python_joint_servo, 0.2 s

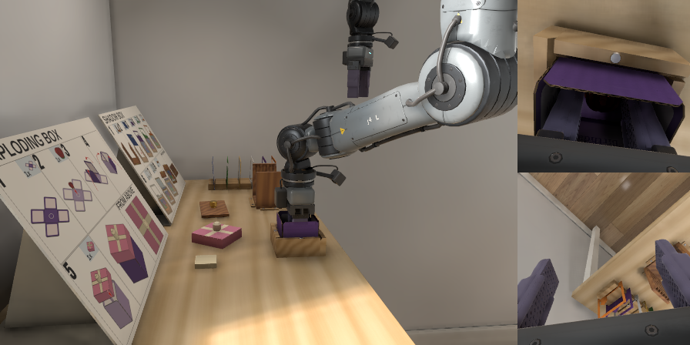R joints -42 123 9 129 -46 -2 143, 328 -375 1069, 0 0 -100, 0 100 0, 94. L joints -7 -4 -33 80 30 -75 39, 322 44 773, 0 0 -100, -57 82 0, 37. Torso joints 669. Base. Camera 3 779 1090, 48 -85 -21, -87 -49 0
right.servo_j([-0.732, 2.147, 0.162, 2.253, -0.810, -0.038, 2.503])
right.gripper.move(0.094)
left.servo_j([-0.117, -0.078, -0.574, 1.402, 0.516, -1.314, 0.673])
left.gripper.move(0.037)
torso.move(0.669)
base.move(0.000, 0.000, 0.000)

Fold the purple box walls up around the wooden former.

right.servo_j([-0.730, 2.147, 0.162, 2.254, -0.811, -0.037, 2.503])
left.servo_j([-0.118, -0.070, -0.583, 1.418, 0.523, -1.325, 0.673])
